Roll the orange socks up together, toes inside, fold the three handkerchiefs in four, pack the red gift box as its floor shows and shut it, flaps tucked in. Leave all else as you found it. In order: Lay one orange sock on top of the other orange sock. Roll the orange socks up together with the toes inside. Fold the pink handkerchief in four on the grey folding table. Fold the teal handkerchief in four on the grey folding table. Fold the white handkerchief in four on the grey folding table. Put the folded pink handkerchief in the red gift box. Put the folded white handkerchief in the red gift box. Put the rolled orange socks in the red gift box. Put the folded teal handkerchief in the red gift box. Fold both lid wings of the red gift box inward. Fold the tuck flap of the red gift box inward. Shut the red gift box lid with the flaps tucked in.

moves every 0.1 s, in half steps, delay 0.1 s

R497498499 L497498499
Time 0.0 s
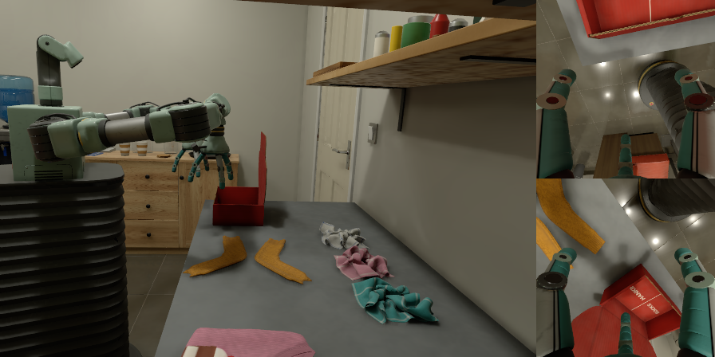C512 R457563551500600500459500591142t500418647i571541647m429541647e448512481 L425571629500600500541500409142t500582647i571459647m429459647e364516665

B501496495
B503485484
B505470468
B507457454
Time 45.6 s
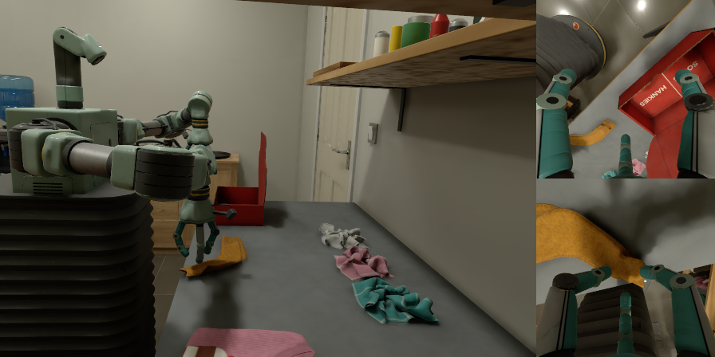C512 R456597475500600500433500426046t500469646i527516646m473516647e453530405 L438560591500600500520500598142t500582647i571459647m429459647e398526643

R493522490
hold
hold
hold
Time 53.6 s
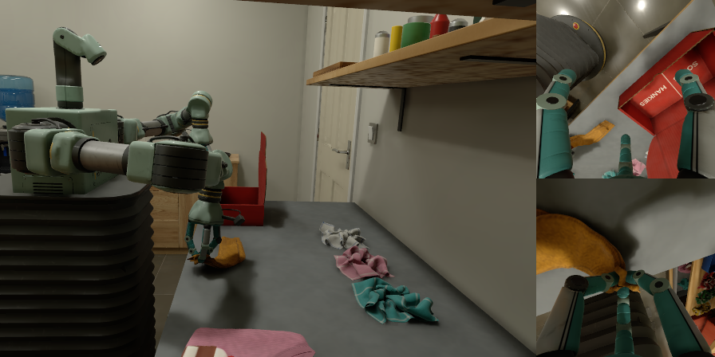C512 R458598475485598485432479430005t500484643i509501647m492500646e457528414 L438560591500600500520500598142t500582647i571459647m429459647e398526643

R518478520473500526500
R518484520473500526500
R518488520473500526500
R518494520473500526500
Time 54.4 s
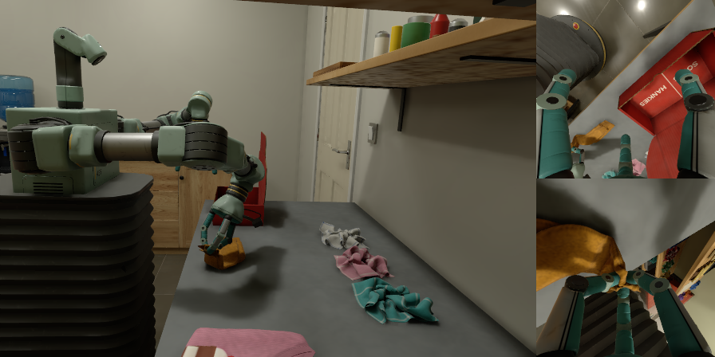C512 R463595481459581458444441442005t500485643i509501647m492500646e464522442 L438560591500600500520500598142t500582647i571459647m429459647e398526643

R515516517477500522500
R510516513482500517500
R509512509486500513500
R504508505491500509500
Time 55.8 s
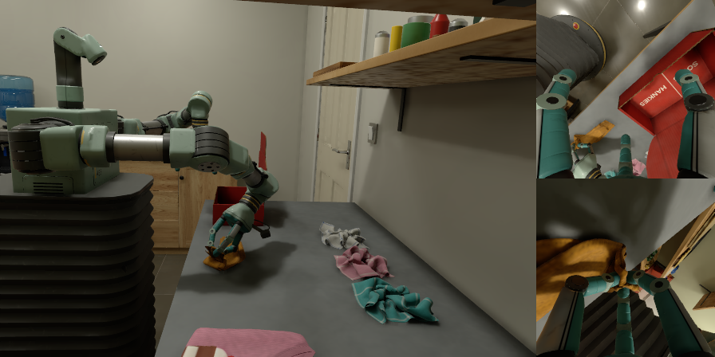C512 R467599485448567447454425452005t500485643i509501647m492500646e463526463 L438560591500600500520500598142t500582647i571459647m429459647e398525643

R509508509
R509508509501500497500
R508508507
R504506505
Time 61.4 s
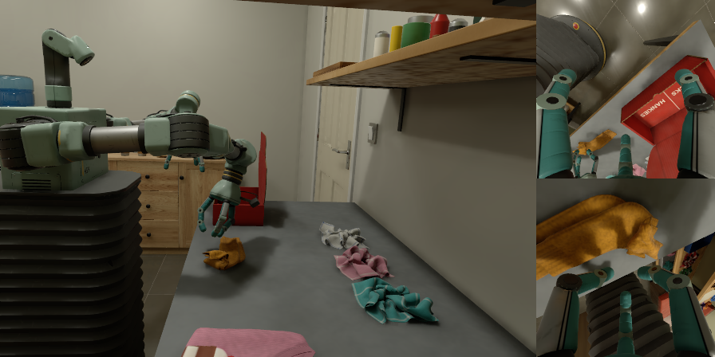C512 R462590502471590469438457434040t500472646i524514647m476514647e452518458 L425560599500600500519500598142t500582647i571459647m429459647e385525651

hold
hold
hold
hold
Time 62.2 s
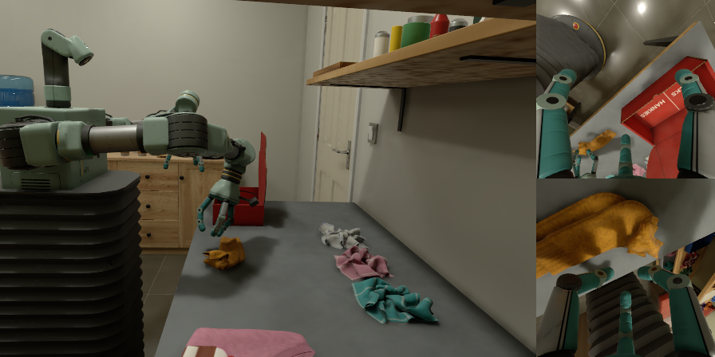C512 R462590502471591469438458434040t500472646i524514647m476514647e451518458 L425560600500600500519500598142t500582647i571459647m429459647e385525651

R489490454521500479500
R488488446527500474500
R486488442530502470500
R484488441534502469500
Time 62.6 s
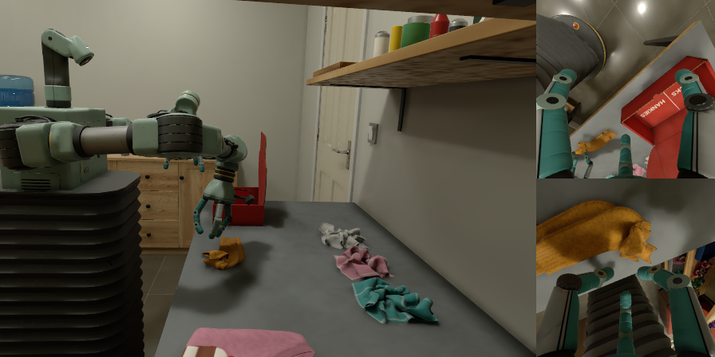C512 R461589496482596480434473430040t500472646i524514647m476514647e450518444 L425560599500600500519500598142t500582647i571459647m429459647e385526651

R484490443534502469500
R483492446534500469500
R484492448534500469500
R484494452534500469500
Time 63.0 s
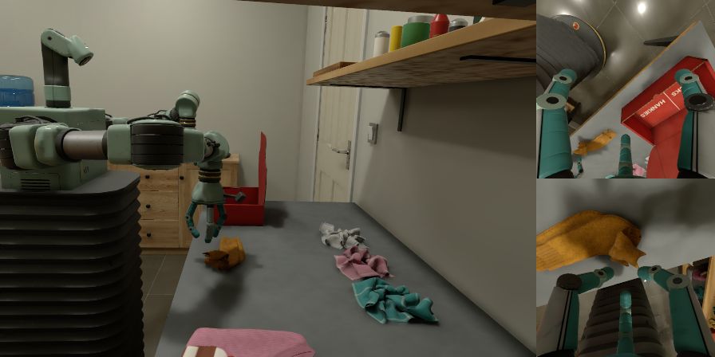C512 R460588488499600498431498428040t500472646i524514647m476514647e445520423 L425560599500600500519500598142t500582647i571459647m429459647e385526651

R485496454536500468500
R484498457536500468500
R486496460536500468500
R486498465534502469500
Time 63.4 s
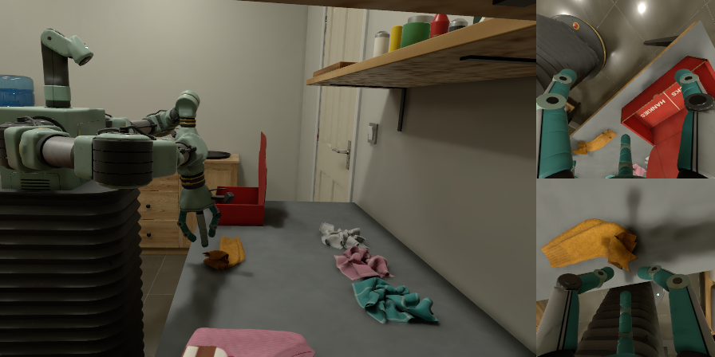C512 R458588481516597516433523430040t500472646i524514647m476514647e435525405 L425560599500600500519500598142t500582647i571459647m429459647e385526651

R486500469533502467500
R485504472533500467500
R485508474533500467500
R486514476534500469500
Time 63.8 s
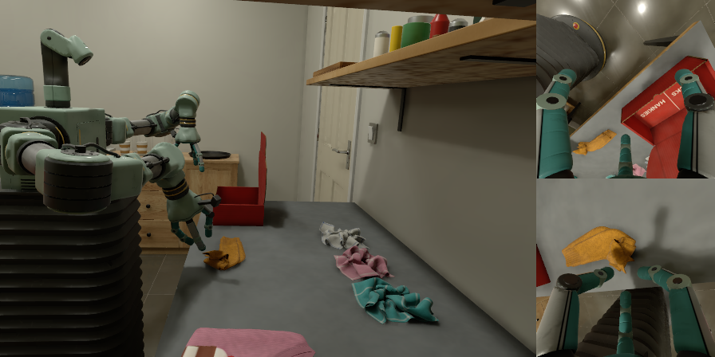C512 R457588477532589533438546436040t500472646i524514647m476514647e423532391 L425560599500600500519500598142t500582647i571459647m429459647e385526651

R487520477534500469500
R487522482532500469500
R489524485530500470500
R489520490526500475500
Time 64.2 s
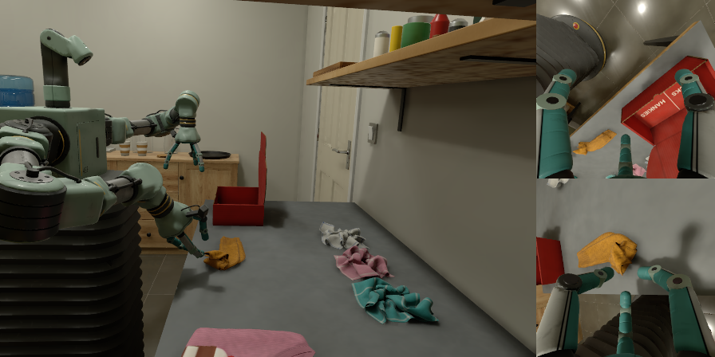C512 R456591474546575547448566446040t500472646i524514647m476514647e409539381 L425560599500600500519500598142t500582647i571459647m429459647e385526651

R490516494520500482500
R492510497512498488500
R495504498
hold
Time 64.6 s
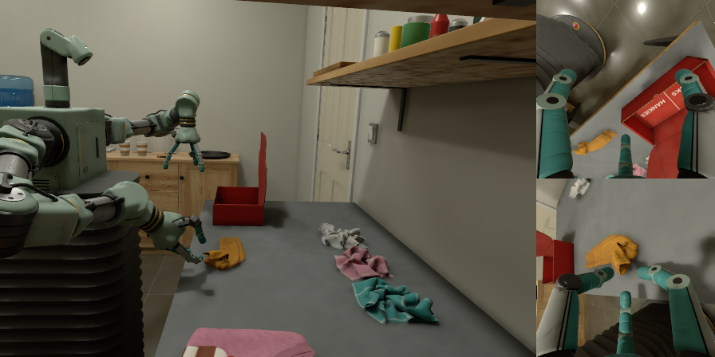C512 R455593474553565555455576453040t500472646i524514647m476514647e400543376 L425560599500600500519500598142t500582647i571459647m429459647e385526651

hold
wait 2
R498502501500502500500
R500506504500504500500
R500512509500506500500e503540512
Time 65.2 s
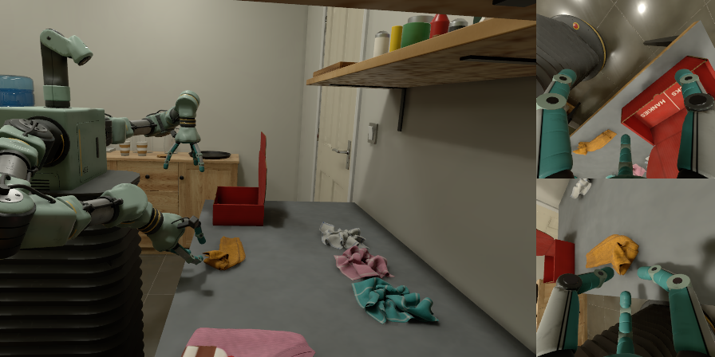C512 R455594473553564555456577454040t500472646i524514647m476514647e399544376 L425560599500600500519500598142t500582647i571459647m429459647e385526651

R503516512500508500500e494574516
R504518518500510500500e483612526
R507520514500510500500e469636537
R509518514500510500500e458654551
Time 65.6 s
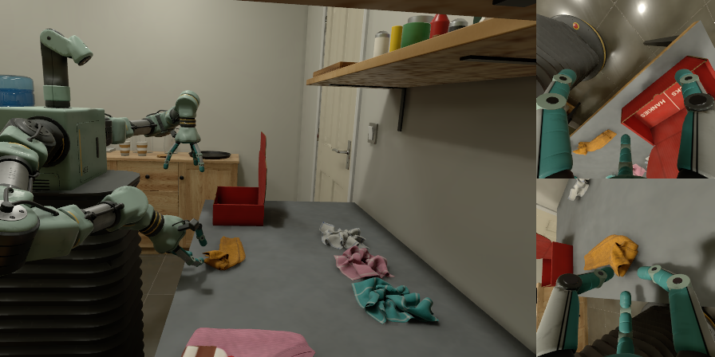C512 R455596475555564553454577455040t500472646i524514647m476514647e398553378 L425560599500600500519500598142t500582647i571459647m429459647e385526651

R511516510500510500500e447666567
R509512505501510502500e451646569
R507510501e466600554
R505504497e483552530
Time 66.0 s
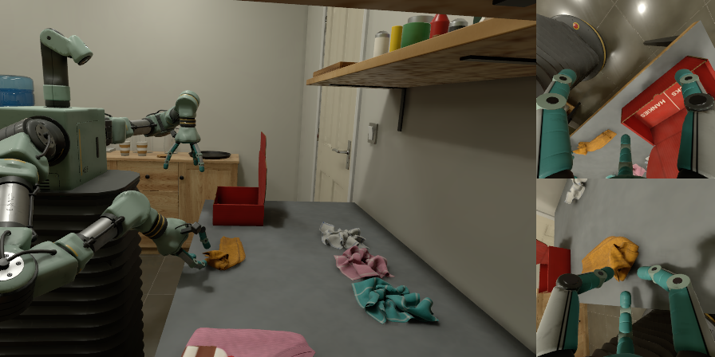C512 R457599478557564551452577457040t500472646i524514647m476514647e392576387 L425560599500600500519500598142t500582647i571459647m429459647e385525651

hold
R502498499
hold
hold
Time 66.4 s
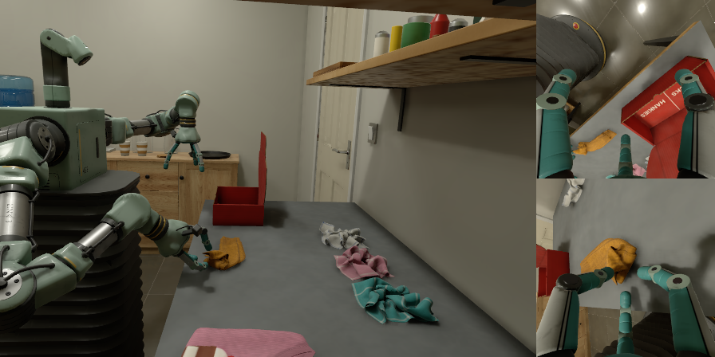C512 R458600477558565550451576458040t500472646i524514647m476514647e390582390 L425560599500600500519500598142t500582647i571459647m429459647e385526651

Rt500503500i496498500m504498500
Rt500504500i495497500
Rt500504500i495497500m504497500
Rt500504500i495497499m504497500
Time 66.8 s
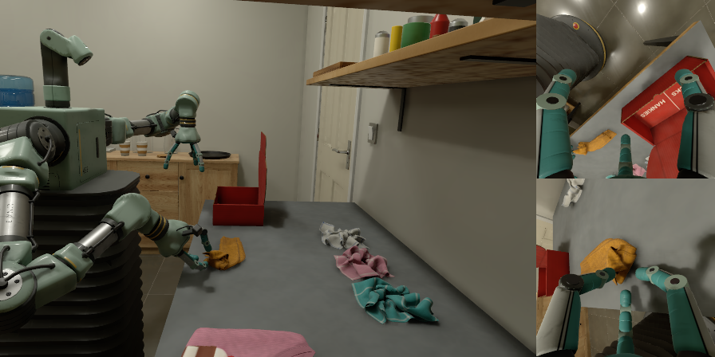C512 R458600478558565550451576458033t500475646i521512647m479513647e390583390 L425560599500600500519500598142t500582647i571459647m429459647e385526651

Rt500504500i495497499m504497500
Rt500504500i495497500m505498500
Rt500504500i496498500m505498500
Rt500504500i496498500m505498500
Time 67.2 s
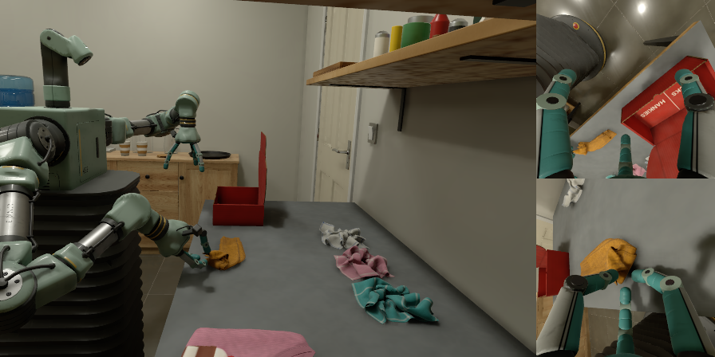C512 R458600478558565550451576458022t500480646i515509647m483510647e390583390 L425560599500600500519500598142t500582647i571459647m429459647e385526651

Rt500504500i496497500m505497500
Rt500504500i496498500m505497500
Rt500504500i496498500m505497500
Rt500504500i495498500m505497500
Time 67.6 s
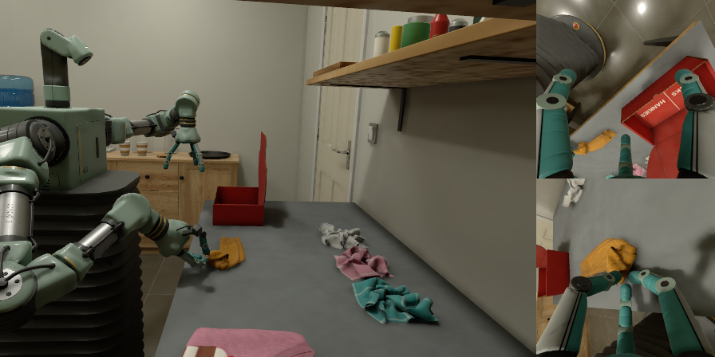C512 R458600478558565550451576458011t500485646i511506647m489507647e390583390 L425560599500600500519500598142t500582647i571459647m429459647e385526651

Rt500504500i496497500m505497500
Rt500504501i495497500m505497500
Rt500504500i496497499
Rt500505500i496498499m503498499
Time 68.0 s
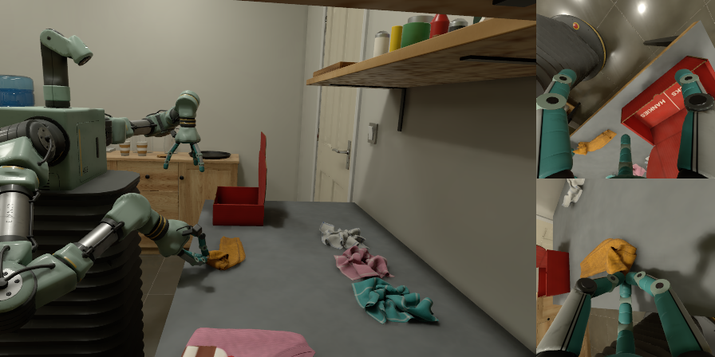C512 R458600478558565550451576458001t500490647i507504647m493504648e390583390 L425560599500600500519500598142t500582647i571459647m429459647e385526651

Rt500502499m504498498
Rt500504498i493497497m507496496
Rt500504497i493496496m508496496
hold
Rt500504498
hold
hold
Rm506497496
hold
hold
Ri494497497
hold
Ri495497497
hold
hold
Rm506497497
hold
Rm505497497
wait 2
Rt500502498i497498497m503498497
R497498499498500501500t500494500i506503499m494503499
R497498499497500504500t500487500i515509500m484509500
R498496501494500505500t500487500i518510500m482510500
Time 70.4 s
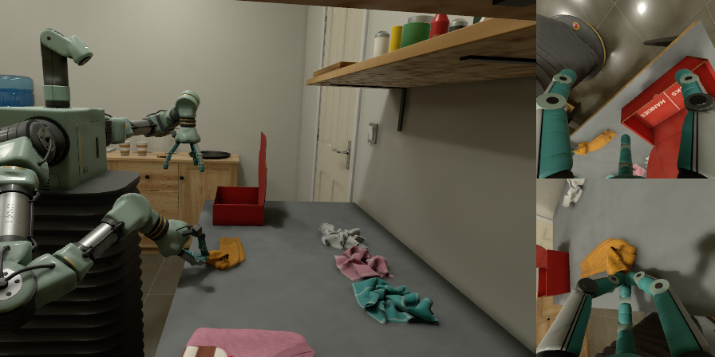C512 R458600477558565550450576458001t500490646i507503646m493503646e390582390 L425560599500600500519500598142t500582647i571459647m429459647e385526651

R500496500494500507500t500487500
R500496500493500508500i507504500m493504500
R497498499493500508500m498502500
R497496499493502508500i500501500
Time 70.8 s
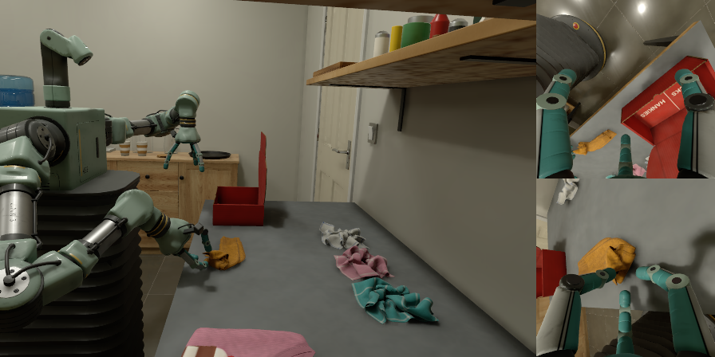C512 R458600478556568548448573456037t500474646i524513646m476513646e393581391 L425560599500600500519500598142t500582647i571459647m429459647e385526651

R497496499493502508500
R498496501493502508500m501500500
R498498501494500507500i499500500
R500498500495500504500
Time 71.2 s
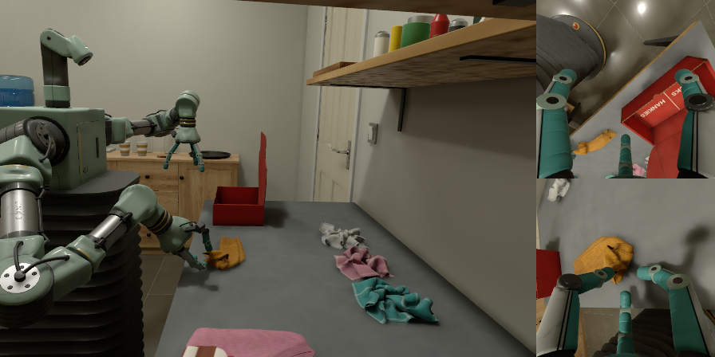C512 R458600477553572545445570454039t500473646i524513646m476514647e397580392 L425560599500600500519500598142t500582647i571459647m429459647e385526651

hold
R497498499
hold
hold
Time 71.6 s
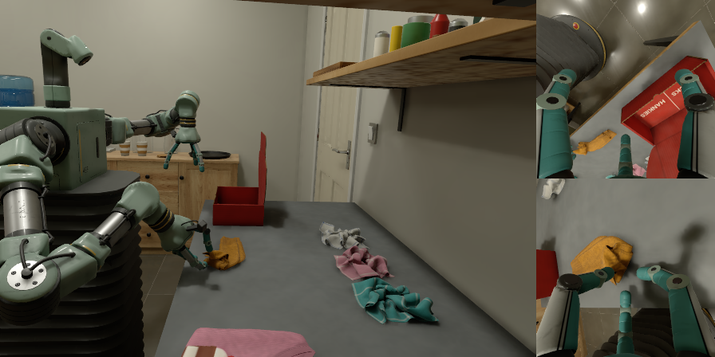C512 R458600478552574543443567452038t500473646i523513646m477513646e399579393 L425560599500600500519500598142t500582647i571459647m429459647e385526651

hold
R500498500
R504498503
R507498506
R511500508e517496508
R514500511e521494508
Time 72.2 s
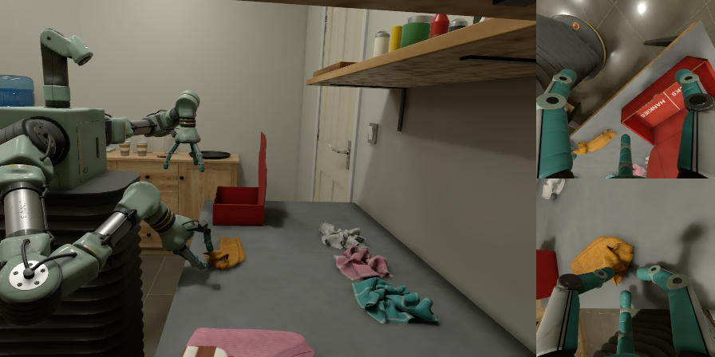C512 R459600478552574543443567452038t500473646i523513646m477513646e399580393 L425560599500600500519500598142t500582647i571459647m429459647e385526651

R515500513e521492508
R514500511e520494510
R514500511e518496509
R511500508
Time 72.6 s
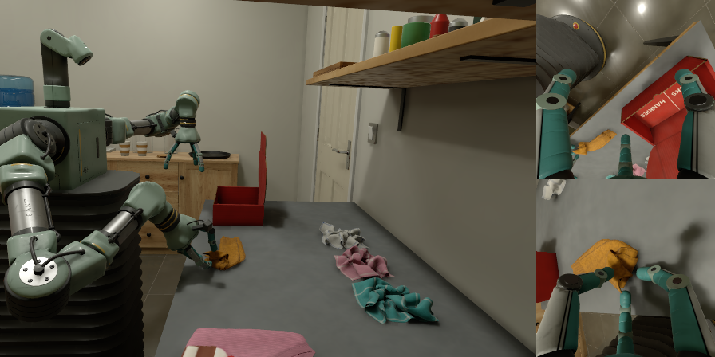C512 R461600480552574543443567452038t500473646i523513646m477513646e402579394 L425560599500600500519500598142t500582647i571459647m429459647e385526651

R508500507
hold
hold
hold
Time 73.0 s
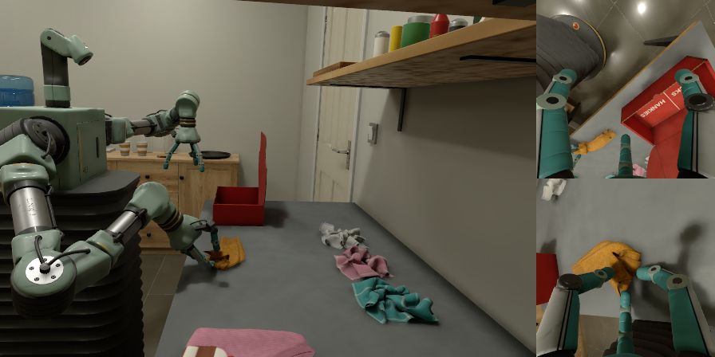C512 R463601481552574543443567452038t500473646i523513646m477513646e404579395 L425560599500600500519500598142t500582647i571459647m429459647e385526651

hold
Rt500505500i496498500m504498500
hold
Rt500505500i496498500m504498500
Rt500505500i496498500m504498500
Rt500505500i496498500m504498500
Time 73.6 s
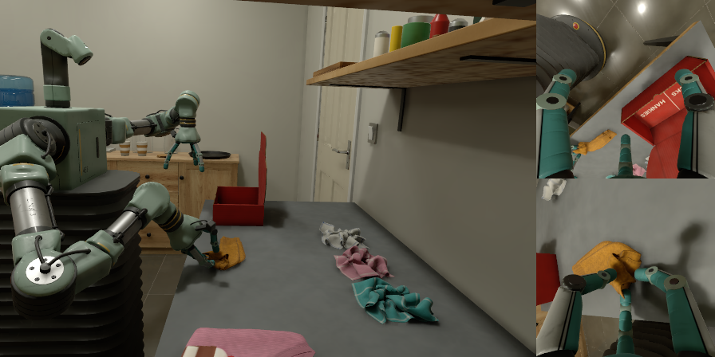C512 R463601481552574543443567452031t500477646i520512646m480512647e404579395 L425560599500600500519500598142t500582647i571459647m429459647e385526651

Rt500505500i496498500m504497500
Rt500505500i496498500m504497500
Rt500505500i496497500m504497500
Rt500505500i496497500m505498500
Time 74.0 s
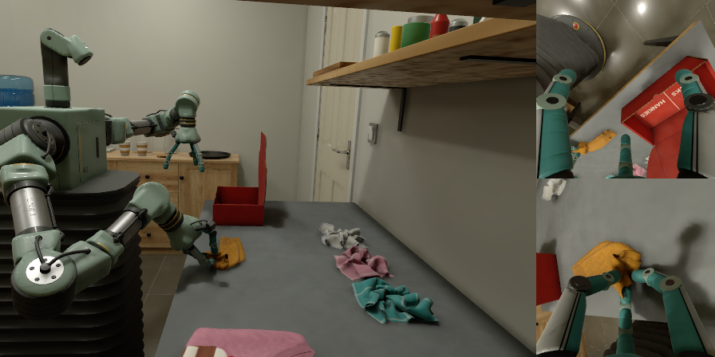C512 R463601481552574543443567452019t500484646i516509647m484509647e404579395 L425560599500600500519500598142t500582647i571459647m429459647e385526651

Rt500505500i496497500m505498500
Rt500505500i495498500m505498500
Rt500505500i495498500m505497500
Rt500505500i495497500m505497500
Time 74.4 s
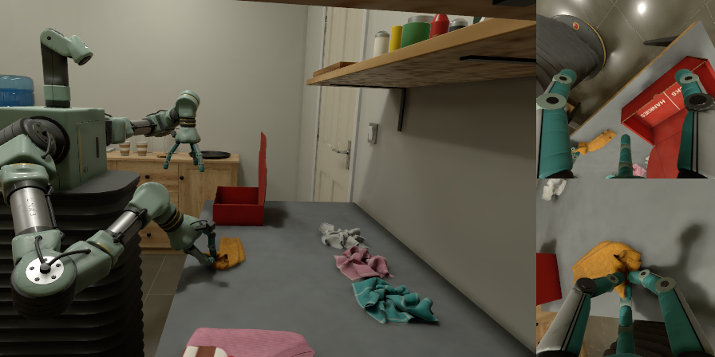C512 R463601481552574543443567452007t500490647i511506647m490506647e404579395 L425560599500600500519500598142t500582647i571459647m429459647e385526651

Rt500505500i495497500m505496500
Rt500507499i494497499m506496499
Rt500508499i493496499m503497498
Rt500503498i492496498
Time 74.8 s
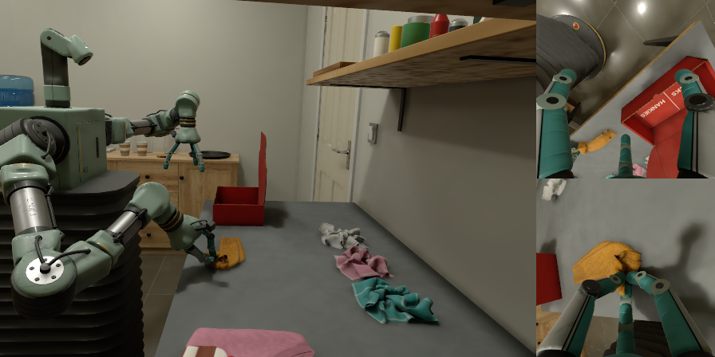C512 R463601481552574543443567452003t500492649i509505649m491506649e404579395 L425560599500600500519500598142t500582647i571459647m429459647e385526651

Rt500509495i490494494m511492494
Rt500518490i480488486m523486486
Rt500526484i471483476m532481476
Rt500528482i469482473m534480473
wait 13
R496496495499500503500
R492494493499498503500
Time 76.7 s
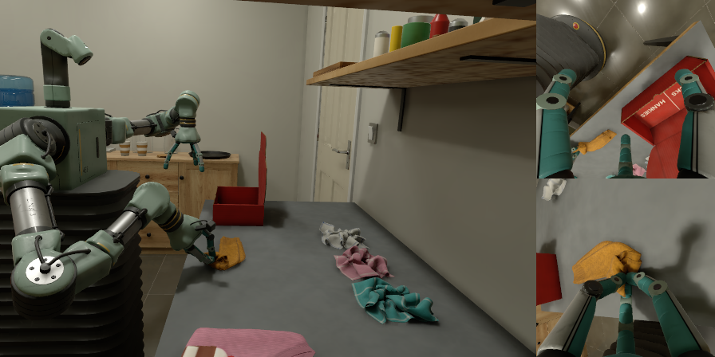C512 R463601481552574543443567452001t500493648i507505649m491506649e404579395 L425560599500600500519500598142t500582647i571459647m429459647e385526651

R488492488497496504500
R483492483495494504500
R479492479494494507500
R476494476494494507500
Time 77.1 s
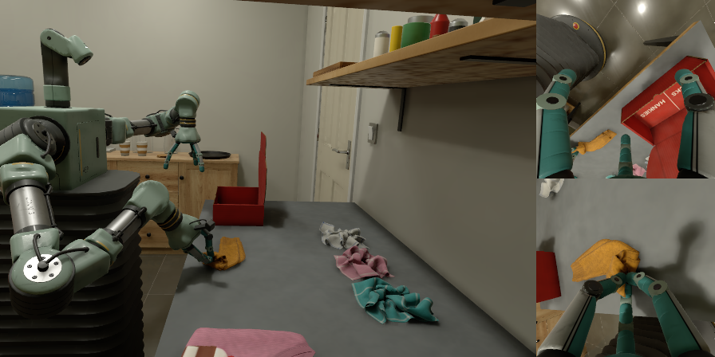C512 R461600480550576543443566451001t500493648i507505649m491506649e404577394 L425560599500600500519500598142t500582647i571459647m429459647e385526651

R475494474493494508500
R475496474493492508500
R476498473492492511500
R476500473492492511500
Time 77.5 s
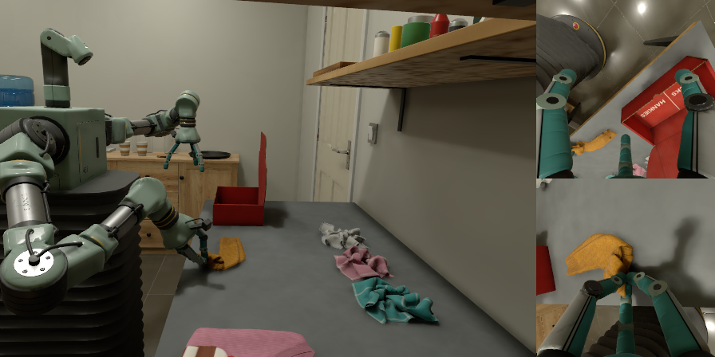C512 R458600476545579542442561446001t500493648i507505649m491506649e403573391 L425560599500600500519500598142t500582647i571459647m429459647e385526651

R476502473492494511500
R478504477491494509500
R482504480
R487504486494496505500
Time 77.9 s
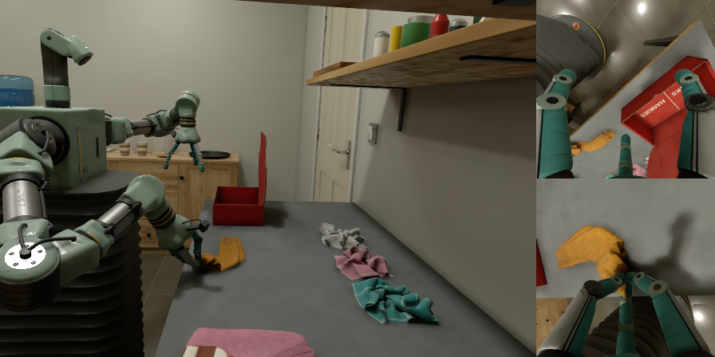C512 R454600472539583540441556442001t500493648i507505649m491506649e402570388 L425560599500600500519500598142t500582647i571459647m429459647e385526651

R491502491
hold
hold
hold
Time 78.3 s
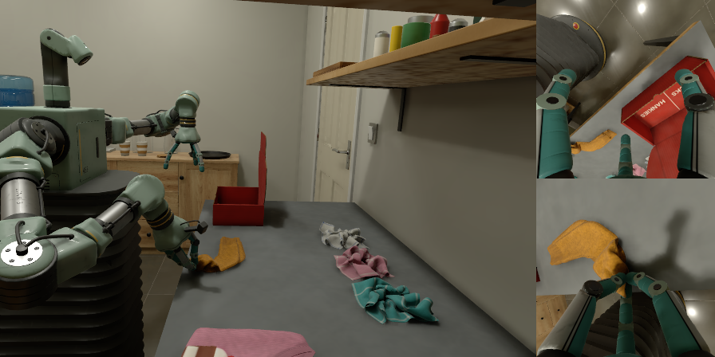C512 R453601470537585538441553439001t500494648i507505649m491506649e402568387 L425560599500600500519500598142t500582647i571459647m429459647e385526651

R496498495
R495500494
R491502491498498501500
R490502487497498504500
R487504486497496504500
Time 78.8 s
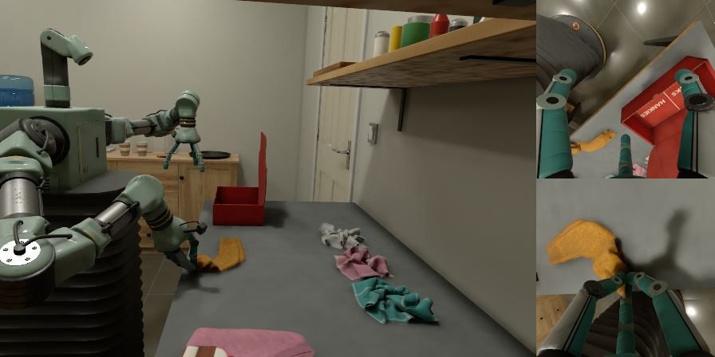C512 R452601470536585538441553439001t500494648i507505649m491506649e401568386 L425560599500600500519500598142t500582647i571459647m429459647e385526651

R485506483497496504500
R485506483495496503500
R484506481
R483506483495496504500
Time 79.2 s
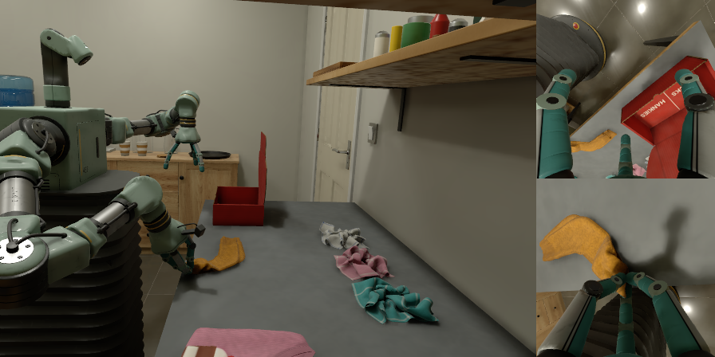C512 R450602467534586537441550437001t500494648i507505649m491506649e399567384 L425560599500600500519500598142t500582647i571459647m429459647e385526651

R483506483
R487504486497498504500
R490502489
hold
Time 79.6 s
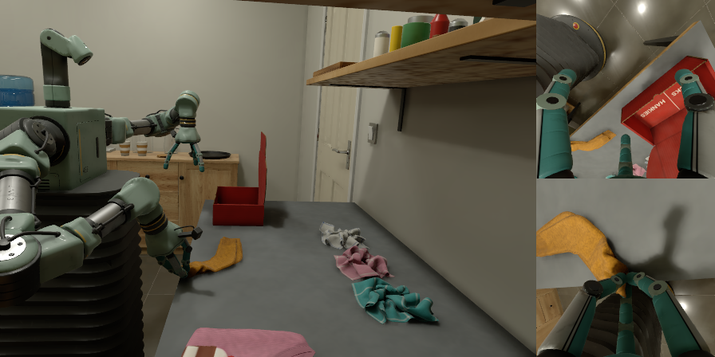C512 R448604465532588536441548435001t500494648i507505649m491506649e397565383 L425560599500600500519500598142t500582647i571459647m429459647e385526651

R496500495
hold
hold
hold
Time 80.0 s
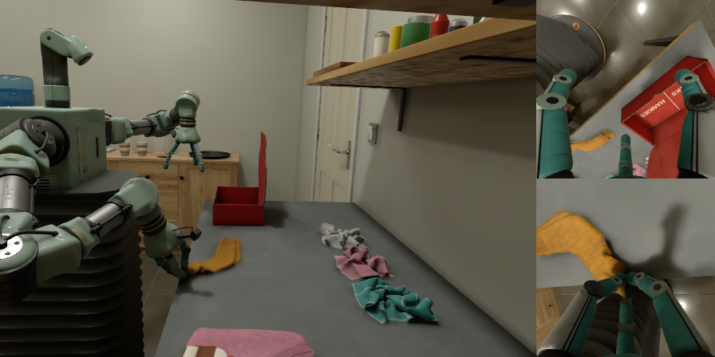C512 R448604464532588535441547435001t500494648i507505649m491506649e397565382 L425560599500600500519500598142t500582647i571459647m429459647e385526651

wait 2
R498498501495500504500
R498496501491500509500
R501494502484500514500
R502492504478500519500
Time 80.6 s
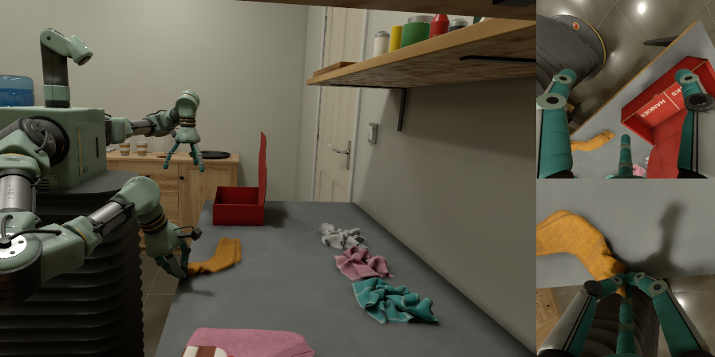C512 R447604464529590533440544434001t500494648i507505649m491506649e398565383 L425560599500600500519500598142t500582647i571459647m429459647e385526651

R503492505473502524500
R503490507469502528500
R505490506467502529500
R505488506465500530500
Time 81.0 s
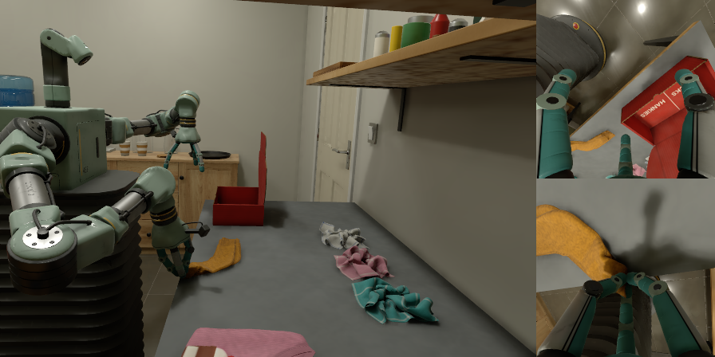C512 R448603464518596520435527429001t500494648i507505649m491507649e409563389 L425560599500600500519500598142t500582647i571459647m429459647e385526651

R505490506465500530500
R505490506465500530500
R505490506465502530500e582446565
R505490506465502530500e578434563
